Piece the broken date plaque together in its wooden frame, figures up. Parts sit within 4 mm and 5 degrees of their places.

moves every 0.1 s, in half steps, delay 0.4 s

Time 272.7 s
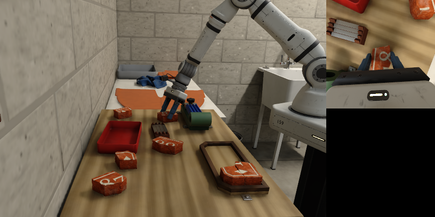C520 R506607527460589477450500586055e578478519

R503458497500502500500
R509434480500508500500
R518422457501516498500
R527430433500528494500
R533448420499538489500
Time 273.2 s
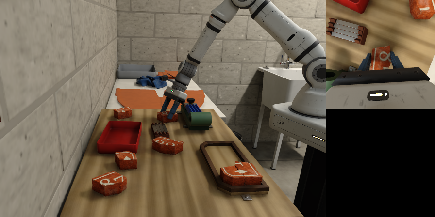C520 R506606526460589477450500586054e578477518

R530468424500538487500
R526480437500534487500
R523488448500528487500
R521492452502526486500
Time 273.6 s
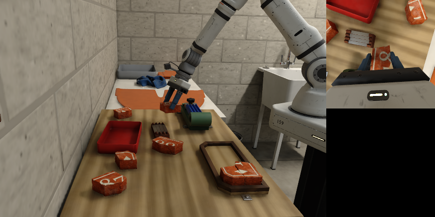C520 R509592518459589482461501592054e587466509

R523494453504526487500
R523494453506526487500
R524494451506528487500
R526494445508530488500
